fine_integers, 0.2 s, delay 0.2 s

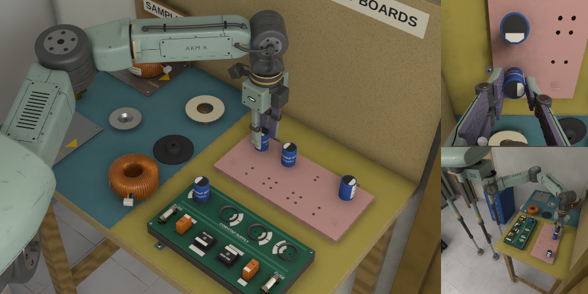R 780 -177 56, 1 0 -100, -98 21 -1, 28. Base. Camera -123 -556 1008, 62 33 -71, 47 -88 0
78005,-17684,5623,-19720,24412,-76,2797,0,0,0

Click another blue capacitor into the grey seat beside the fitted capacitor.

76231,-17944,7860,-21376,22977,-73,0,0,-6,-2
